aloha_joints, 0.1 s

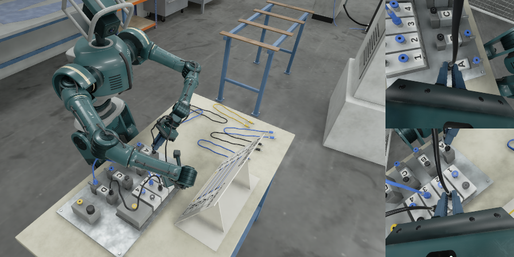R joints 82 35 -100 50 128 -102 -130, 484 -248 108, -55 41 -73, 59 81 1, 12. L joints 73 13 -91 91 104 -61 -54, 348 -116 101, -35 -51 -79, -83 56 1, 11. Torso joints 456. Base. Camera 821 -922 1038, -26 70 -66, 92 40 6
[1.276, 0.227, -1.580, 1.589, 1.813, -1.068, -0.943, 0.10, 1.428, 0.606, -1.747, 0.873, 2.228, -1.778, -2.264, 0.11, 0.456, 0.000, 0.000, 0.000]

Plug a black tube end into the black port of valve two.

[1.262, 0.225, -1.587, 1.579, 1.802, -1.059, -0.954, 0.00, 1.410, 0.597, -1.744, 0.854, 2.220, -1.771, -2.280, 0.00, 0.456, 0.000, 0.000, 0.000]
